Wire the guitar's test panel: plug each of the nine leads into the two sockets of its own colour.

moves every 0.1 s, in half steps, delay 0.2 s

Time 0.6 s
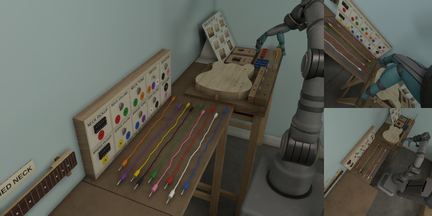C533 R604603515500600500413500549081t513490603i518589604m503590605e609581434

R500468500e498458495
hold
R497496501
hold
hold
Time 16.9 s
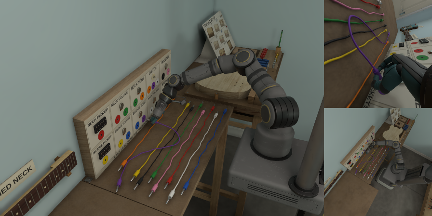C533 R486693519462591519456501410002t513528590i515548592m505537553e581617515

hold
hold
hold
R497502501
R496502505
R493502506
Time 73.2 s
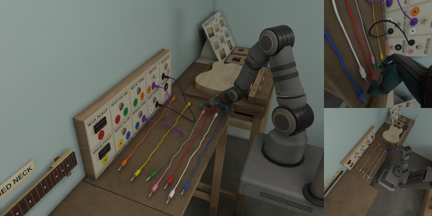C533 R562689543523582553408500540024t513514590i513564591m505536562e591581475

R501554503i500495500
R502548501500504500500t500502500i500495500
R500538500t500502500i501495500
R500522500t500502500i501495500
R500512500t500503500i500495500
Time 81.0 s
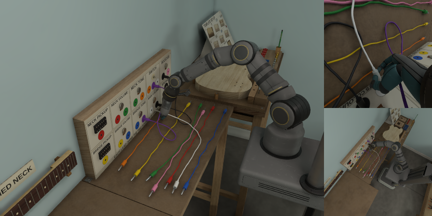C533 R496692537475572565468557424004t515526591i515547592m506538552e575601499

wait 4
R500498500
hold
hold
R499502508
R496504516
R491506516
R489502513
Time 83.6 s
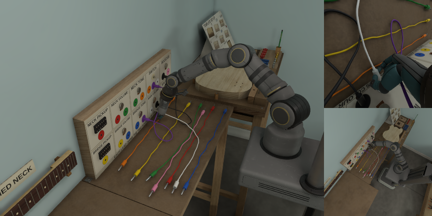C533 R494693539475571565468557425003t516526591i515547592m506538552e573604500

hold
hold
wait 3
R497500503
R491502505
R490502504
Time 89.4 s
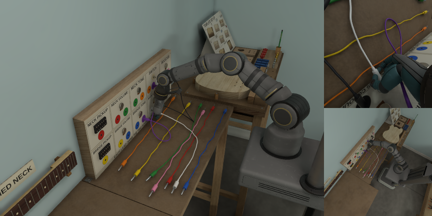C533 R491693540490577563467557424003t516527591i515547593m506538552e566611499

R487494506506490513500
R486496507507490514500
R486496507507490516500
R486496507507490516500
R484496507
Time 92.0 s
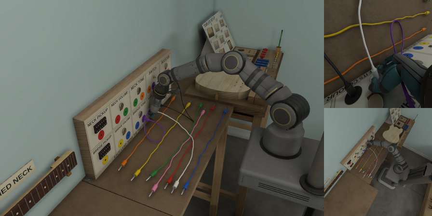C533 R485691541475572565468557425016t514519591i514560591m506536561e567611500

R566488464i500499500
R583492471t500501500
R583488481
R582468489501508503500
R582452494500514506500
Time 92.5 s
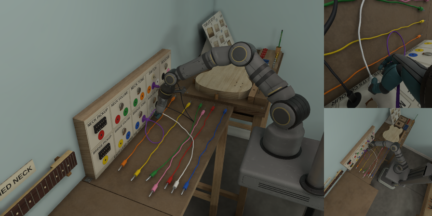C533 R495687535475571565467557425016t514519591i514559591m506536562e576598497

R573448495498514506500
R561454494495512502500
R546460482488510497500
R537460467478512496500
R525454454473518493500
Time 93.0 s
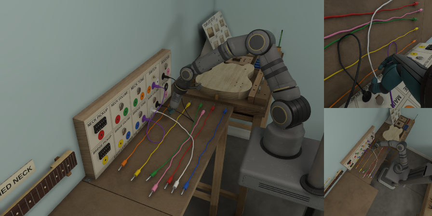C533 R509679533478571566460555427015t514520591i514559591m506536562e588587492

R511446446468522494500
R493436448465524495500
R478430452464526494500
R470424456463528496500
R466422456464528494500
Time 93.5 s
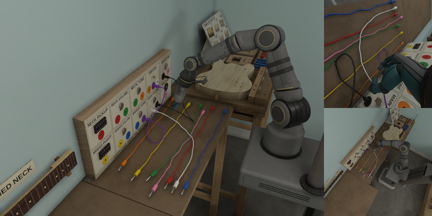C533 R513670524487583555453544423015t514520591i514559591m506536562e591583488

R466422456464528494500
R469428458464526494500
R478440463467524496500
R484452470472522495500
R490464477480516496500
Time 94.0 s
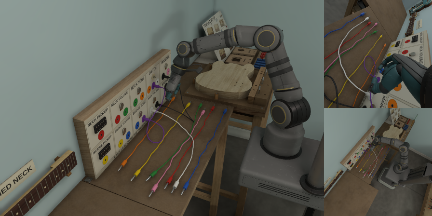C533 R507655514499594534439526425015t514520591i514559591m506536562e589583487

R495472481486512497500
R496480488492506499500
hold
hold
hold
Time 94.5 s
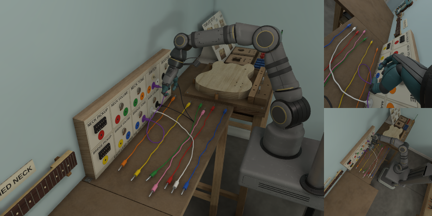C533 R505647509505598519432517429015t514520591i514559591m506536562e588583487

hold
B498497500
B492491499
B487485498
R507498503 B488486498
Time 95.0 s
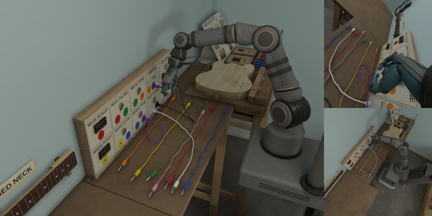C533 R506647509505598519432517429015t514520591i514559591m506536562e589584487

hold
hold
hold
hold
hold
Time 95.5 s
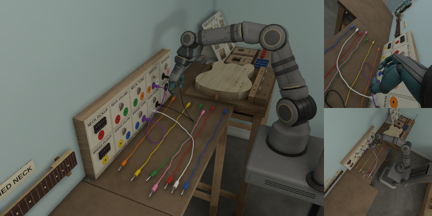C533 R512647512505598519431517429015t514520591i514559591m506536562e595583489

hold
hold
R500490496
R498484488
R495492474494504498500
R490510460488508497500
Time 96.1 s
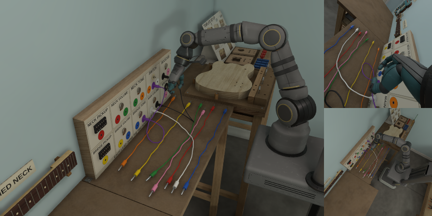C533 R512646511505598519431517429015t514520591i514559591m506536562e595583489

R487534441483514495500
R484554422477516493500
R479568406475518492500
R478576394471520493500
R478576388468524494500
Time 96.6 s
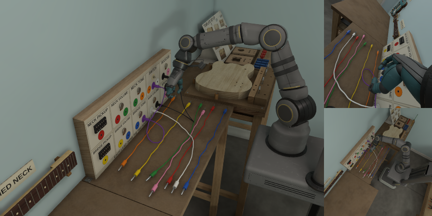C533 R510651500509599509427512433015t514520591i514559591m506536562e593583488

R479574386466526493500
R479572384464528494500
R482568383462530493500
R487566381461530495500
R492564379463530496500
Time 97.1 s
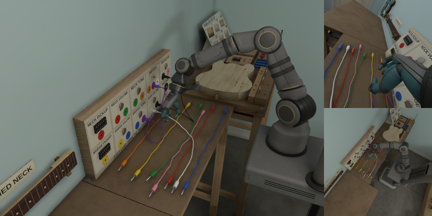C533 R505667477513598484416502445015t514520591i514559591m506536562e588586490

R499564379465528497500
R502564380467526497500
R507564391468524498500
R509564407470522499500
R511560429477518499500
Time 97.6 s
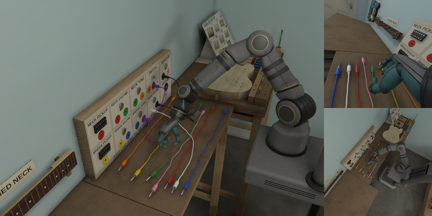C533 R504680451510590458407493463015t514520591i514559591m506536562e582594496

R510552448485512500500
R508534469
R504518484496504500500
hold
hold
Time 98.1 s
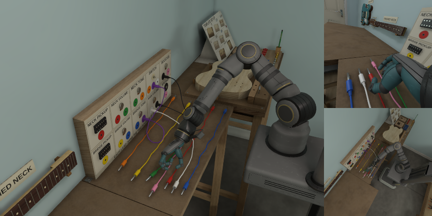C533 R505690438506584446404490473015t514520591i514559591m506536562e580607506

R500498500500500500500
hold
hold
hold
R506514490500508500500
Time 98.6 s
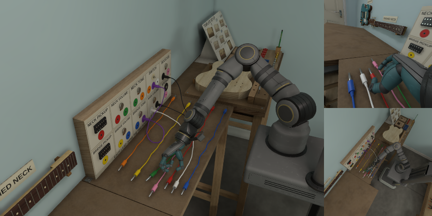C533 R506691437505583445404489474015t514520591i514559591m506536562e579609507

R511530477500514500500
R517542468500520500500
R515546467500522500500
R512540475500518500500
R507532481500514500500
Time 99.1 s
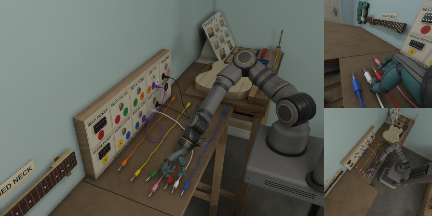C533 R507697433501583445402490483015t514520591i514559591m506536562e580621513

hold
hold
hold
R499506502
hold
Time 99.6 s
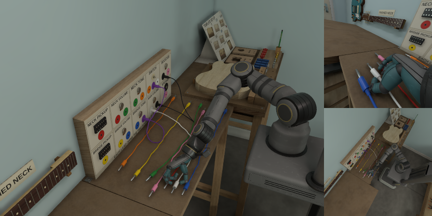C533 R508700430497584445401489489015t514520591i514559591m506536562e580630516

Rm499501501
hold
Rt501504500i501495501
Rt501505500
Rm501500500
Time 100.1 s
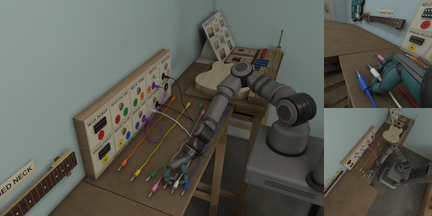C533 R508700431497584445401489489015t514520591i514559591m505537563e580631516

Ri500494499
Ri500494499
Rt500501500i500494500
Rt500502500i501495500
Rt500499499i500499499
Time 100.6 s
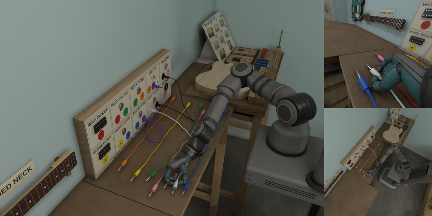C533 R508700430497584445401489489006t515525591i515551592m505537563e580631516

Rt500505497i501494496m500500498
Rt501512494i502489493m500500497
Rt502516492i503486491
Rm500500497
Rt502517491i503485491
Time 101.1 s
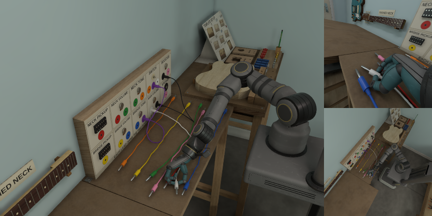C533 R508700430497584445401489489004t514526590i515548591m505538561e580631516

Rm500500497
hold
Ri503485490m500500497
hold
hold
